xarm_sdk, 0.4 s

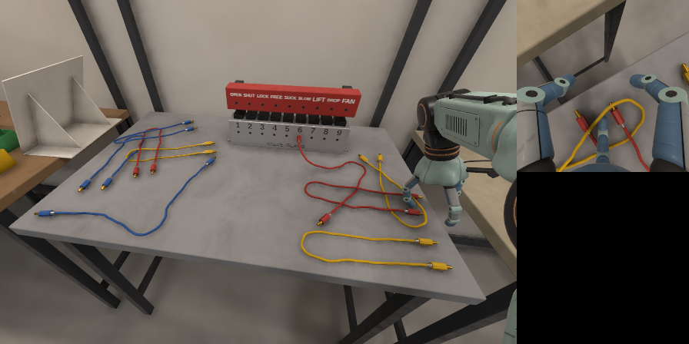R 501 -182 897, -20 -34 -92, -51 84 -21, 90, tips 0 -53 147, 45 26 146, -46 27 146. Base. Camera 92 222 1318, 75 11 -66, 14 -99 0
arm.set_servo_cartesian([501.1, -181.8, 897.2, -167.4, -19.8, -153.0])
arm.set_gripper_position(538)
arm.move_thumb(0.0, -52.9, 146.6)
arm.move_index(45.2, 26.4, 146.4)
arm.move_middle(-46.4, 26.9, 146.1)
base.move(0.0, 0.0, 0.0)

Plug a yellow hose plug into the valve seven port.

arm.set_servo_cartesian([499.4, -206.6, 897.0, -167.2, -19.9, -153.1])
arm.set_gripper_position(537)
arm.move_thumb(0.0, -53.2, 146.3)
arm.move_index(45.5, 26.6, 146.4)
arm.move_middle(-45.3, 26.9, 147.0)
